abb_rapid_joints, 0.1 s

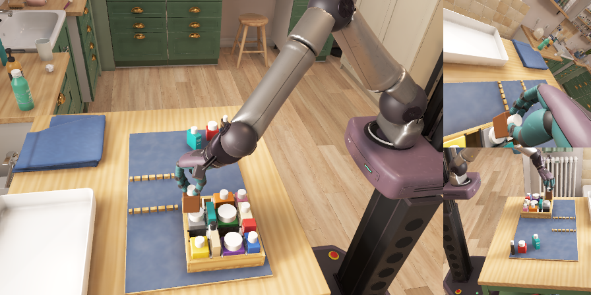R joints 6 47 32 90 104 -56 -70, 630 72 191, 0 0 -100, 71 -70 0, 14, tips 15 33 124, 24 60 124, 6 64 125, -10 43 56, -22 42 51. Torso joints 810. Base. Camera 707 745 872, -17 -76 -63, -98 17 6
MoveAbsJ [5.6,47.0,32.1,89.6,104.0,-55.8,-70.2], vmax, fine, tool0;
g_MoveTo 13.9;
Set_thumb [15.2,32.9,123.7];
Set_index [23.7,59.9,124.2];
Set_middle [5.5,63.9,124.9];
Set_ring [-9.7,43.4,55.7];
Set_little [-22.0,41.9,50.9];
Set_torso [809.7];
Set_base [0.0,0.0,0.0];

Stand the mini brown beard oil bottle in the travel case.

MoveAbsJ [1.0,48.3,32.5,89.9,103.4,-57.9,-66.2], vmax, fine, tool0;
g_MoveTo 0.0;
Set_thumb [14.6,47.9,118.8];
Set_index [23.0,56.3,123.1];
Set_middle [5.5,53.8,120.8];
Set_ring [-9.8,43.7,55.5];
Set_little [-21.6,41.9,51.0];
Set_base [-0.1,-0.2,0.0];
